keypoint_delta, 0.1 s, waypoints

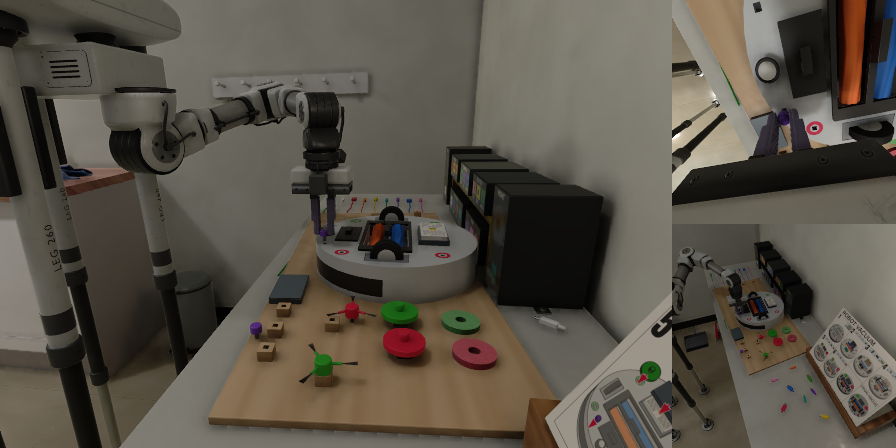R -29 224 717, 0 100 0, 98 0 -17, 16. Base. Camera 339, -1 29 96, 100 2 0

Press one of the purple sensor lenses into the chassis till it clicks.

R501508500515500497484500502 B500500500
